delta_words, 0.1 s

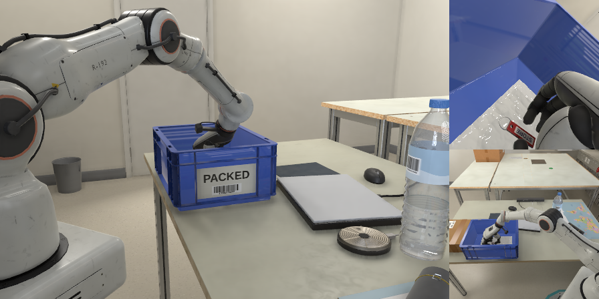R -60 396 1187, 0 100 0, -54 0 84, 15, tips 24 41 155, 25 92 157, 9 63 102, -14 58 90, -31 56 82. Camera 405, 0 24 97, 100 1 0

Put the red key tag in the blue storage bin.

R right 0 open 1t500500500i500500500m500500502r500500503l501500502
